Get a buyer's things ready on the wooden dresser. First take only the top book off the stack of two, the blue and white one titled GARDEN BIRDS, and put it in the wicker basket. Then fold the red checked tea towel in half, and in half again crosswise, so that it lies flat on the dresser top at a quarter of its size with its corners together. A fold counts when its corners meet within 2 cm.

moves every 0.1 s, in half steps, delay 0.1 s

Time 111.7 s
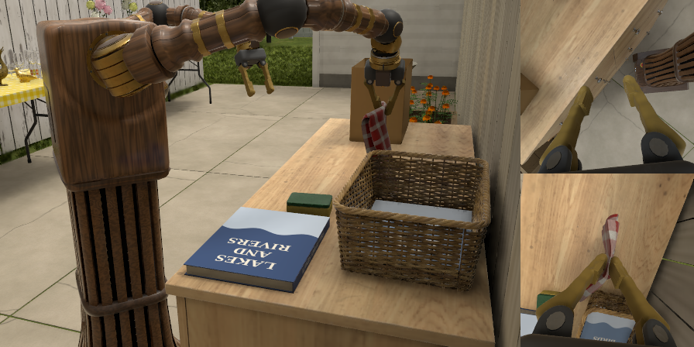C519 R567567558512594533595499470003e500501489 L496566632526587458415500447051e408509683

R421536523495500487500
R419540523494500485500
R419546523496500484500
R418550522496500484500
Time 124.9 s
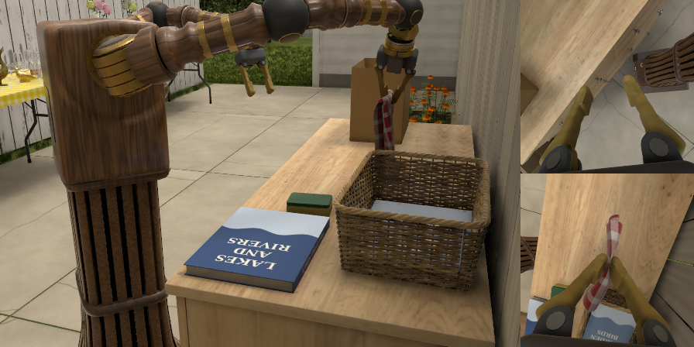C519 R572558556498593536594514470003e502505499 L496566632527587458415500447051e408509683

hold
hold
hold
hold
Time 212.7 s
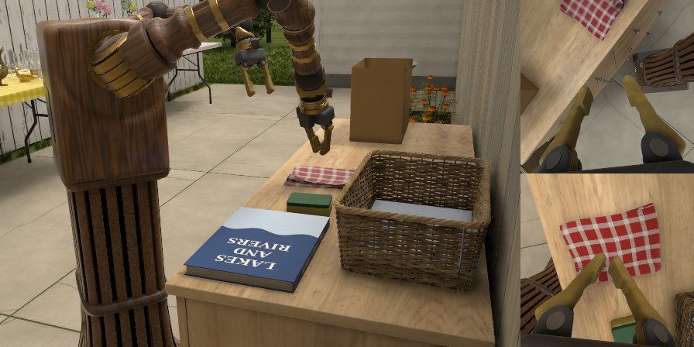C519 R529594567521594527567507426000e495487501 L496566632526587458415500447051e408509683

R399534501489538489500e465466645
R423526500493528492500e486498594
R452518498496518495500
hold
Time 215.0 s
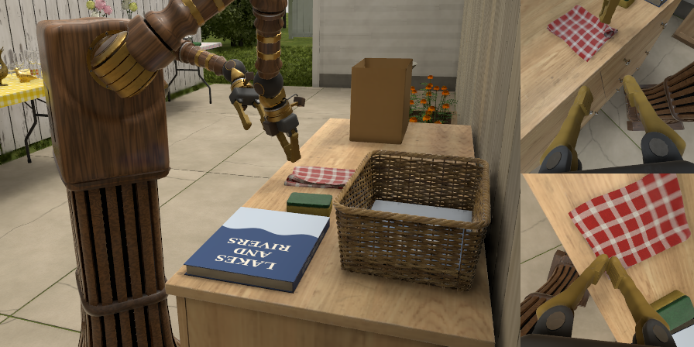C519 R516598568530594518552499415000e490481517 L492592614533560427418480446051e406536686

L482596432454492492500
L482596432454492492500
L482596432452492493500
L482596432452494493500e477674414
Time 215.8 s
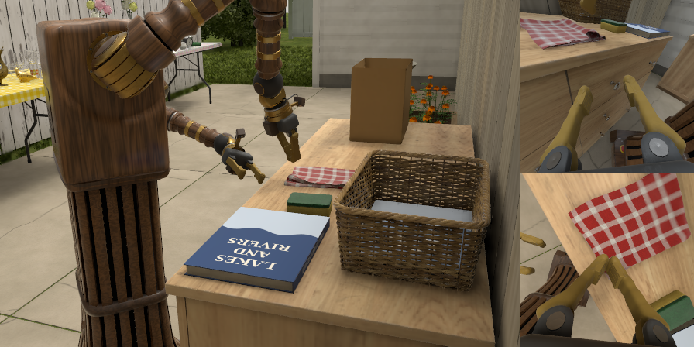C519 R516598568530594518552499415000e489481517 L487622593542515410420460456051e396585665

L489528478e507540448
hold
hold
L497498499500500500500
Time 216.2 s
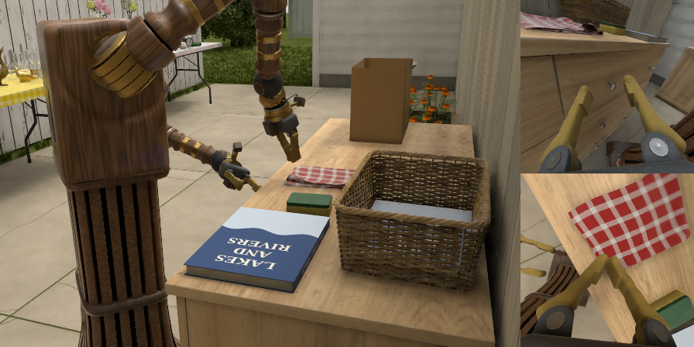C519 R516598568530594518552499415000e489481517 L486626590543509410420458457051e394590659

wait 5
L500498500
hold
hold
hold
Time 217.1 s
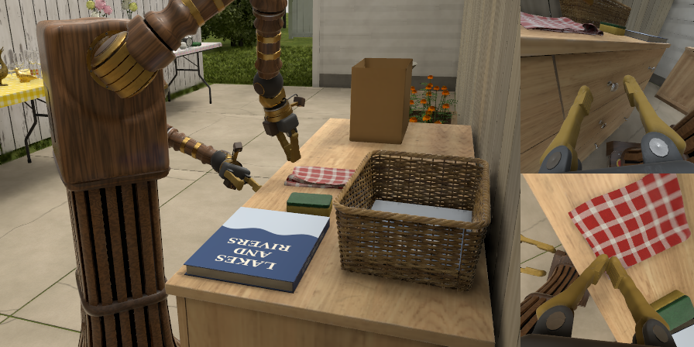C519 R516598568530594518552499415000e489481517 L487626590543509410420458458051e394590659

hold
L505502524
L515504548
L523508575
L527510584
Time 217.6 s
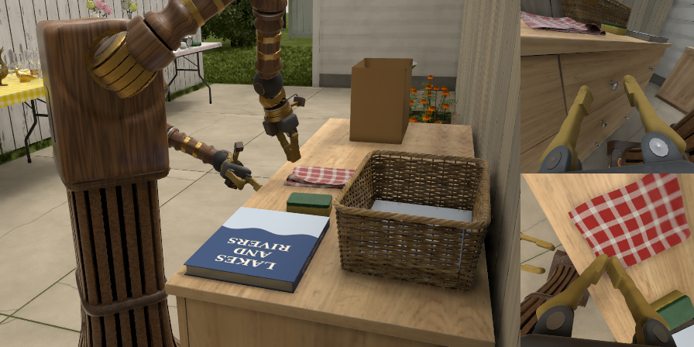C519 R516598568530594518552499415000e489481517 L488627595543509410420458458051e396589660

L527508584
L523508575
L515502550
hold
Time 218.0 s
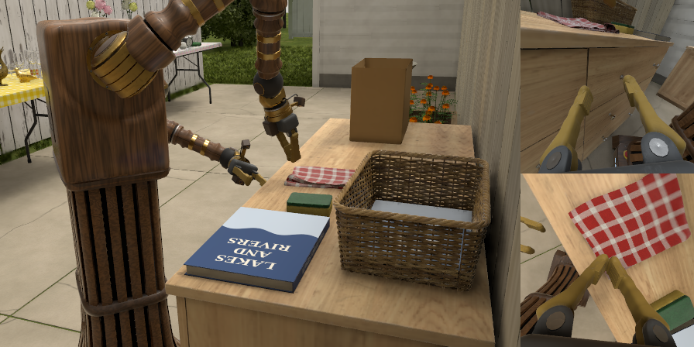C519 R516598568530594518552499415000e489481517 L493629608543509410420457458051e401587660

hold
L496498500
hold
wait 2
R494504502500486500500
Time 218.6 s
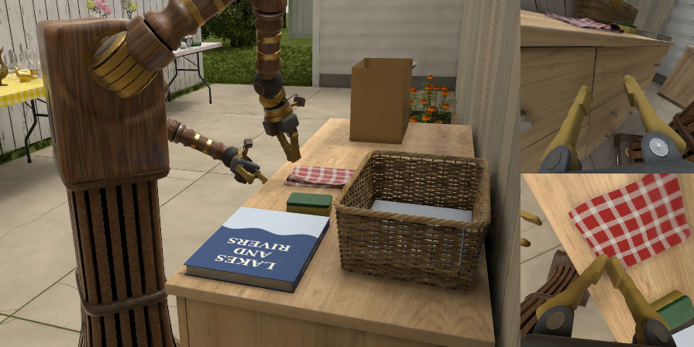C519 R516598568530594518552499415000e489481517 L494629610543509410420458458051e401587660

R497508508500470500500
R497510514498458501500
R497512514498454501500
R496512517498454501500e505520535
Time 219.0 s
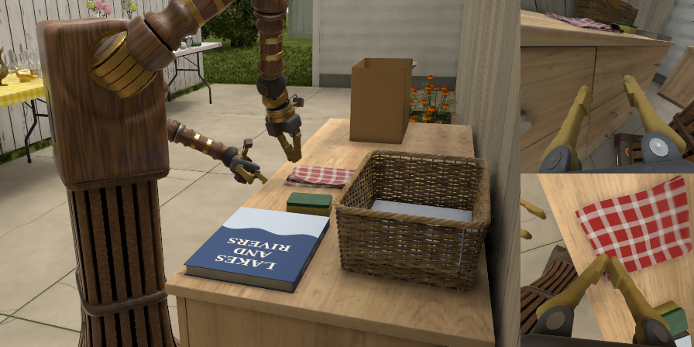C519 R517599570525594522568499426000e489481519 L494629610543509410420458458051e401587660

R498508518500454500500e517530510
R499508520502454499500e528540495
R499508520502452499500e538552476
R497512520502454499500
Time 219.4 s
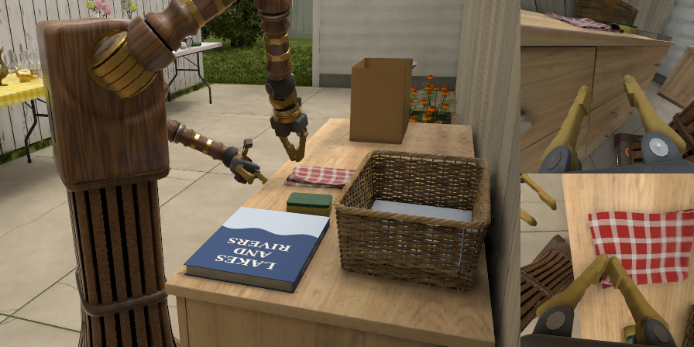C519 R519600574518594528584499446000e490482520 L493629610543509410420458458051e401587660

R498518518502456499500
R499526513502468499500
R497534508501480497500
R493538505
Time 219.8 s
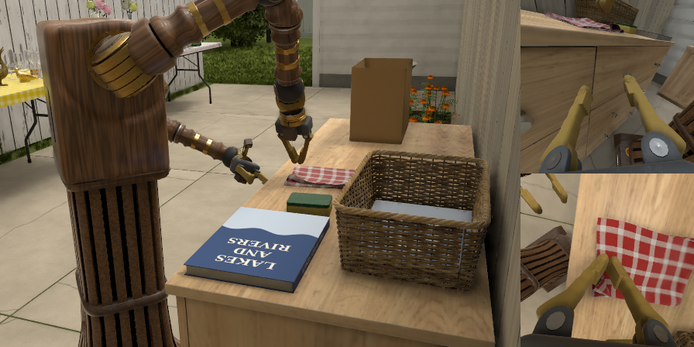C519 R520603577512594532593500464000e496490513 L494629610543509410420458458051e401587660

R493538503
R492528501
hold
hold
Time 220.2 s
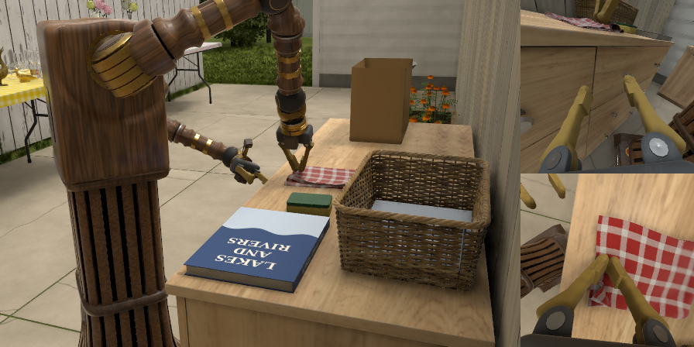C519 R520608577512594532594500466000e497493517 L494629610543509410420458458051e401587660

R491502499500500500500
hold
hold
hold
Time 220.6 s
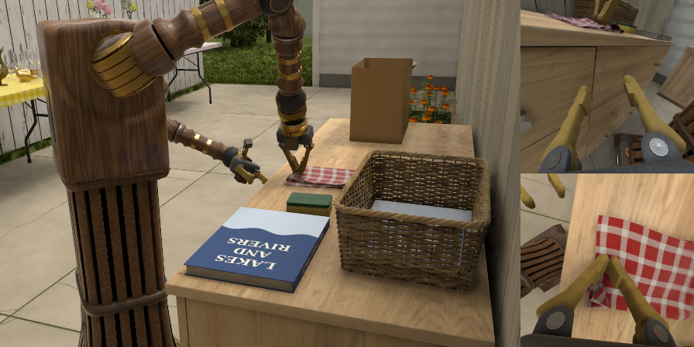C519 R520608577511594532594500466000e497494516 L494629610543509410420458458051e401587660

hold
R486502493
R483504483
R479506478
R477506475
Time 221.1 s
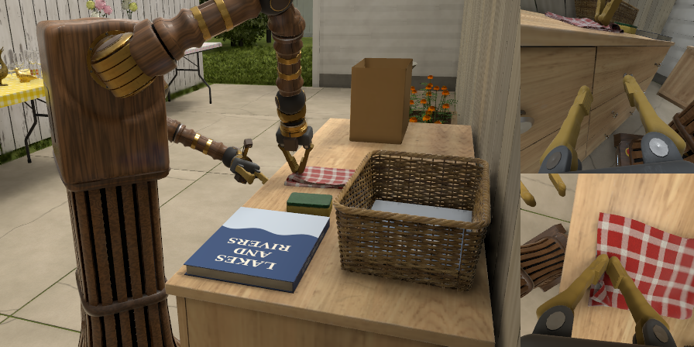C519 R519609575511594532594500466000e497492517 L494629610543509410420458458051e401587660

R477506475
R478504472e516526474
R476504471500500500500
R475506469
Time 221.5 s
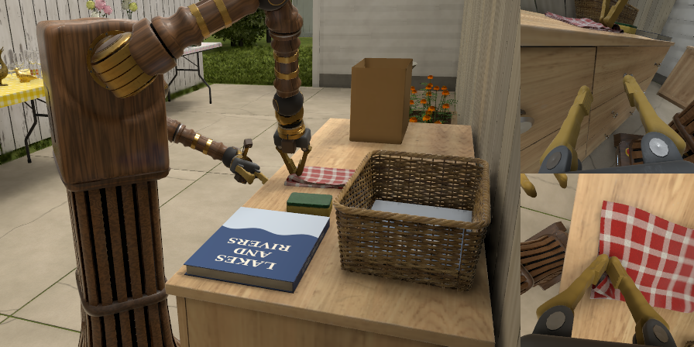C519 R518609572511594532594500466000e496491514 L493629610543509410420458458051e401587660

R473506470e517526472
R474506472
hold
R481506484
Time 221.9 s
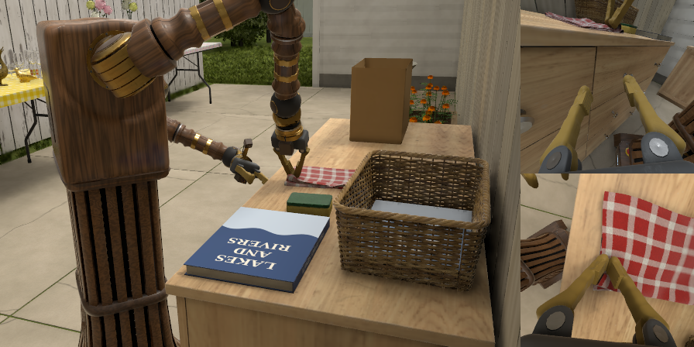C519 R516609568511594532594500466000e498493508 L494629610543509410420458458051e401587660

hold
hold
hold
hold
R485500489
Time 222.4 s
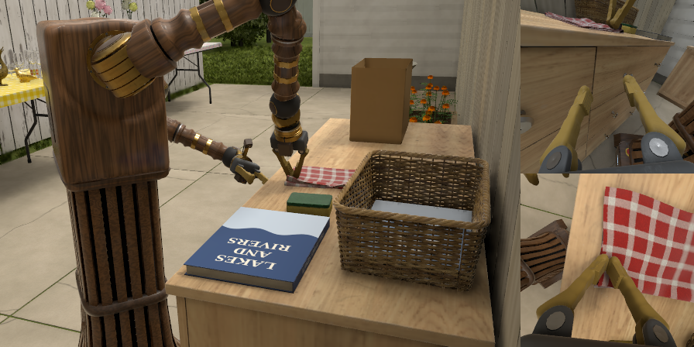C519 R516609567511594532594500466000e498493507 L494629610543509410420458458051e401587660

R483496483
R482494477
R480500476
R482506475
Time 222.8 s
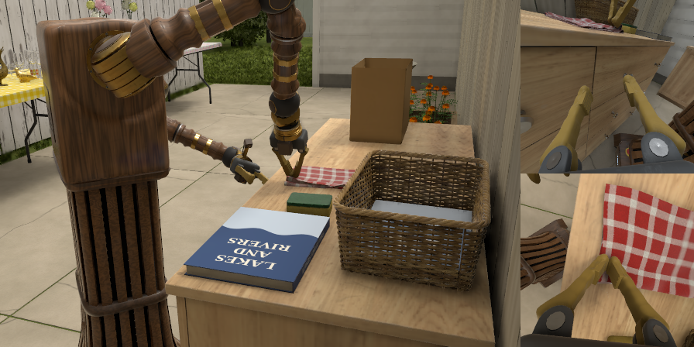C519 R515608565511594532594500466000e498492504 L493629610543509410420458458051e401587660

R482510477e506514510
Re505512519
R485506489
R484484491
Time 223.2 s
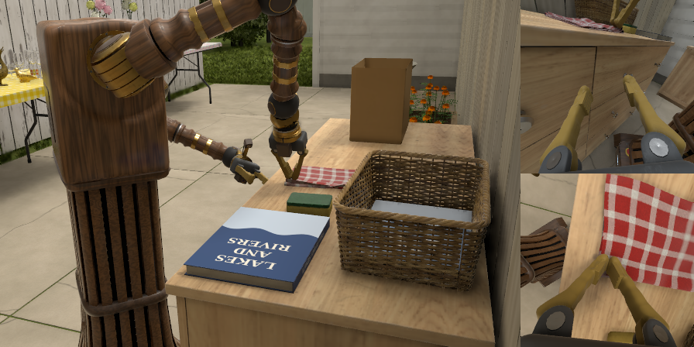C519 R515608563511594532594500466000e498493501 L494629610543509410420458458051e401587660

R482462492499500498500e485470521
R484440493e480462504
R483438494e483468494
R485454495e490482497
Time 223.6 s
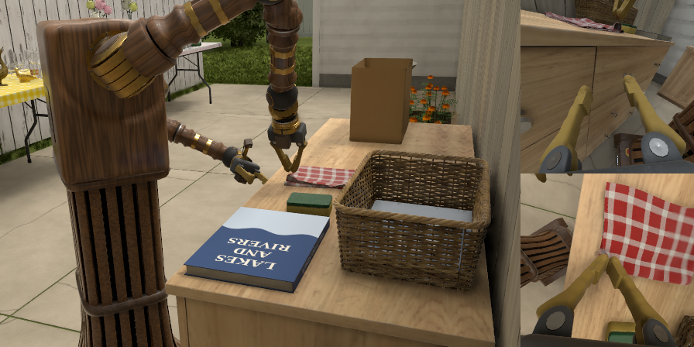C519 R514600562512594532594500466000e494485500 L493629610543509410420458458051e401587660

Re503502501
hold
hold
hold
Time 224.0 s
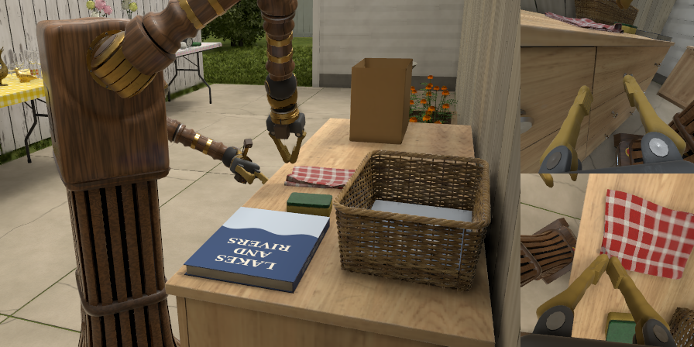C519 R514597562512594532594500466000e492482500 L494629610543509410420458458051e401587660

hold
hold
R491504499
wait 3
R510504520500514500500
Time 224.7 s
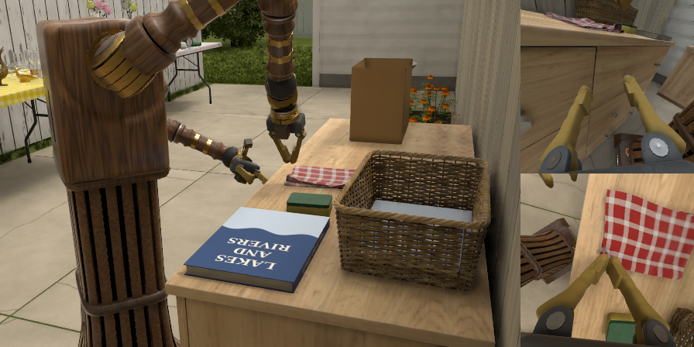C519 R514597562512594532594500466000e492482500 L494629610543509410420458458051e401587660

R531508541502526499500
R550510562501540497500e520538578
R558510572501544497500e519544587
R562508575501546497500e519552587
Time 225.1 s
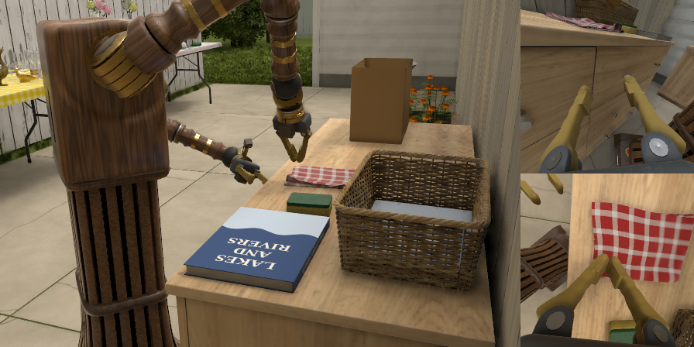C519 R521598570517594529586500450000e493484510 L494629610543509410420458458051e401587660

R564512574501546497500
R561524566501538497500
R553536557501528497500
R540548542
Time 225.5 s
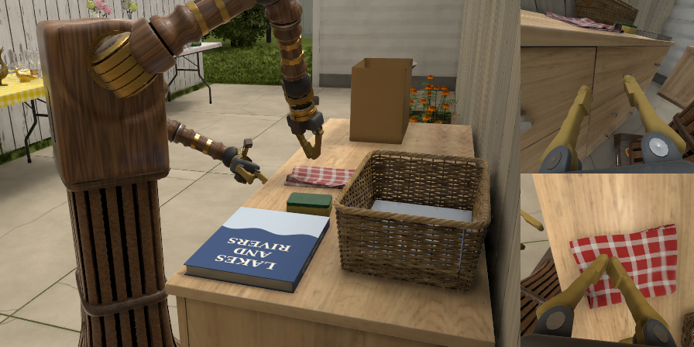C519 R532601582524594525573500432000e495491522 L494629610543509410420458458051e401587660

R531550529
R519544516
R511532506
R506518498
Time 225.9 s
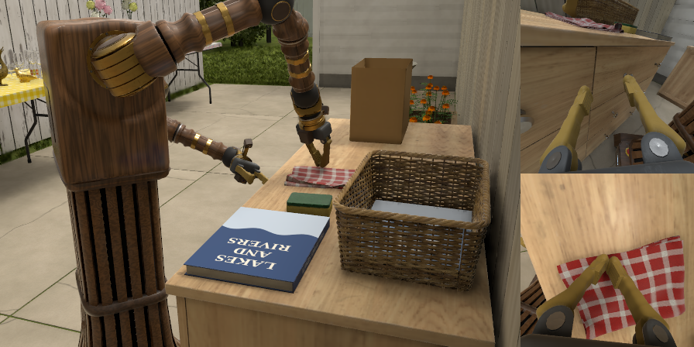C519 R537609586524594524571500430000e497499526 L494629610543509410420457458051e401587660

R504508494
R504502494
R504500494
R500498496
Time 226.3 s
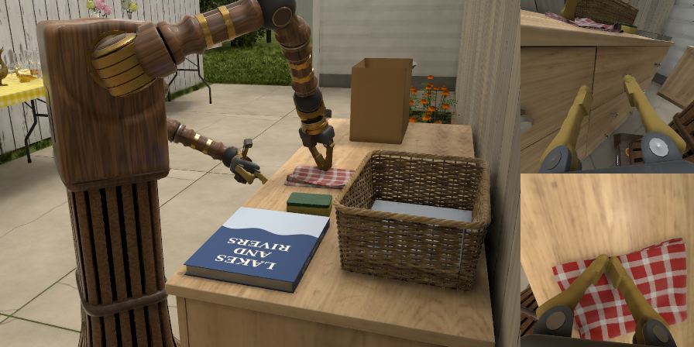C519 R539610585525594524571500430000e498501525 L493629610543509410420458458051e401587660

hold
hold
hold
R495478498
R493454498500500500510
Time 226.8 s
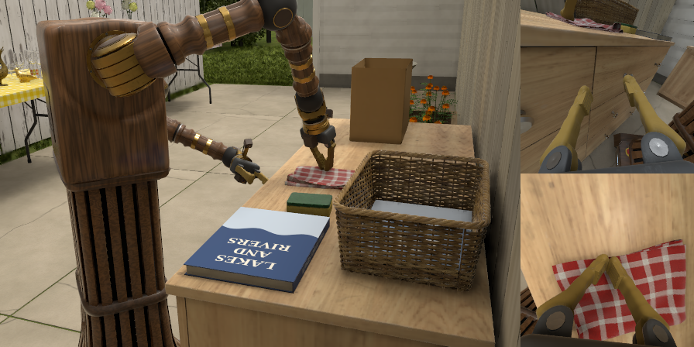C519 R539610585525594524571500430000e498501524 L494629610543509410420458458051e401587660

R488432498500502500507
R476420494500502500515
R452418487e484456482
R424418476500502500531
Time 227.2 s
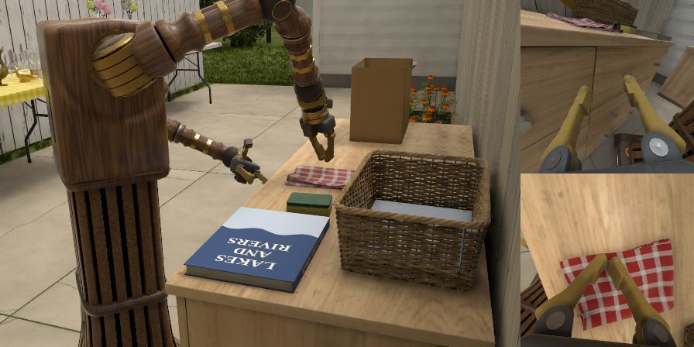C519 R538600584525594524570500429007e496492520 L494629610543509410420457458051e401587660

R400422471
R388424467498502501519
R384428466
R383428465498502501524
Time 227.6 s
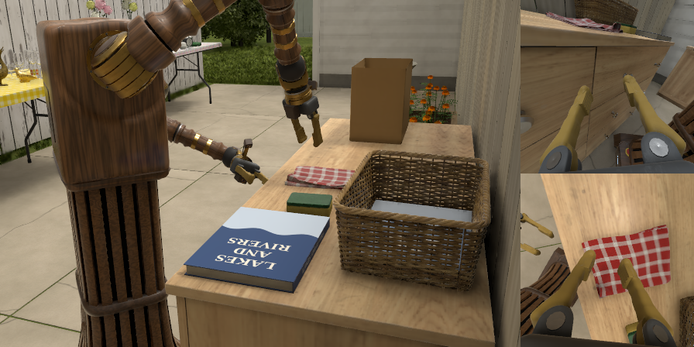C519 R523587580525594524570500428052e485475518 L493629610543509410420457458051e401587660

R381428465
R383430465498502501518e444444477
R393436469498502501500
R410448473
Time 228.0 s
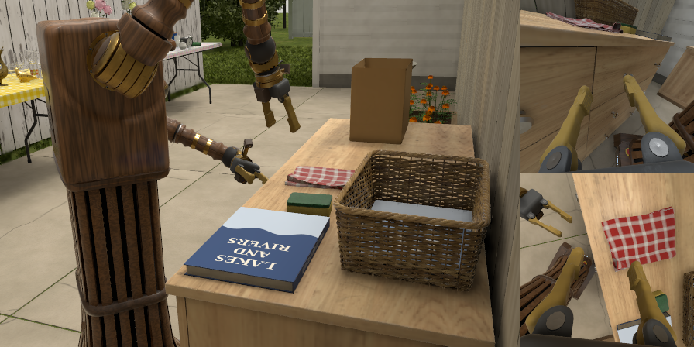C519 R505575574525594523569499427080e470461515 L494629610543509410420458458051e401587660

R440466483
hold
R486494497
hold
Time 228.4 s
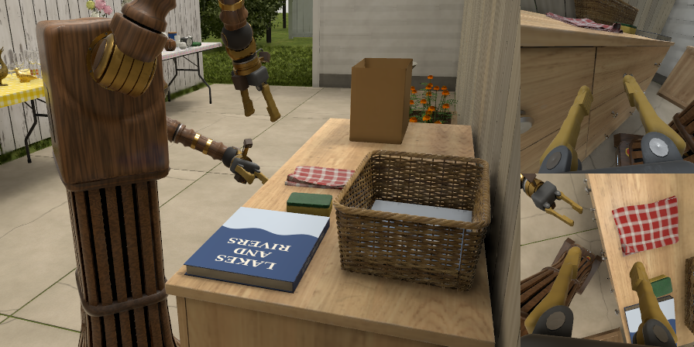C519 R496569571525594522568499427080e465458512 L494629610543509410420458458051e401587660

hold
hold
hold
L494472513513502501503
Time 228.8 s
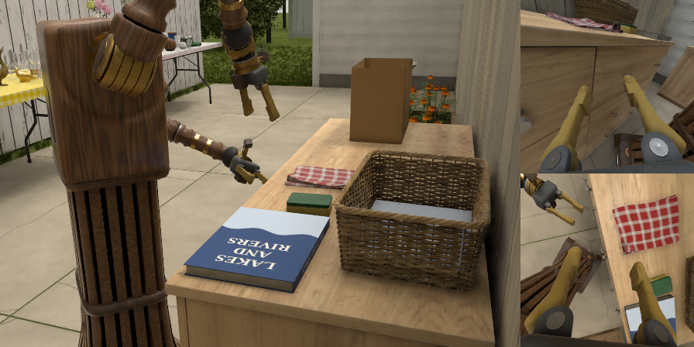C519 R496569571525594522568499427080e465458511 L494629610543509410420458458051e401587660

L489446528525504503509
R496500500 L485418545538506504500
L482406552543506505505
L482398557547506505500
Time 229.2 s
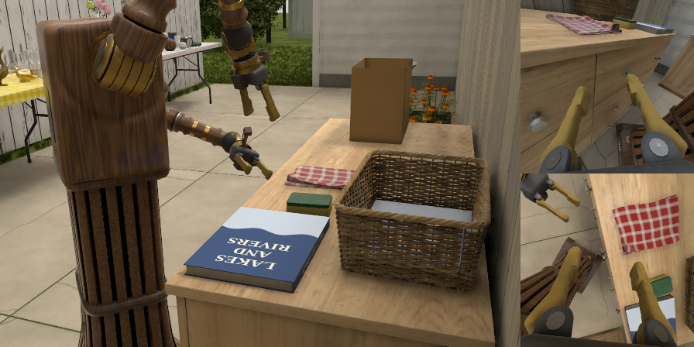C519 R496569571525594522568499427080e466458511 L492619616540525412420464453065e397577672

L480396557547506505505
L480396557547506505500
L480398557548508507506
L480398559548508507500
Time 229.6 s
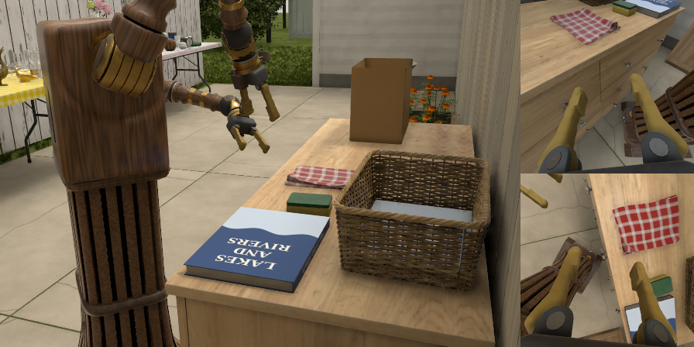C519 R496569571525594522568499427080e466458511 L489602626537549421419475447076e394558684

L482398559548508507504
L481404555543506506500
L484416547539506506500
L489444532527504504500
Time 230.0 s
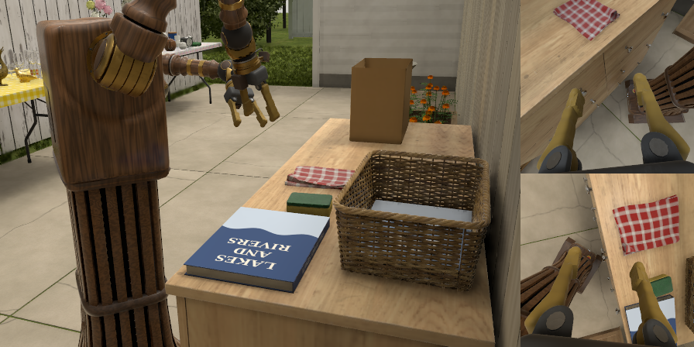C519 R496569571525594522568499427080e465458511 L487586635532568435418486445080e393542689

L493470516
hold
L497496499500500500500
hold
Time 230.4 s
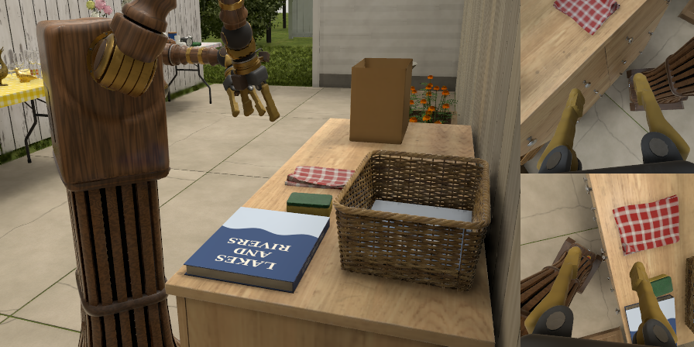C519 R496569571525594522568499427080e465458511 L486583638531573439417489445080e393539690

hold
hold
hold
hold
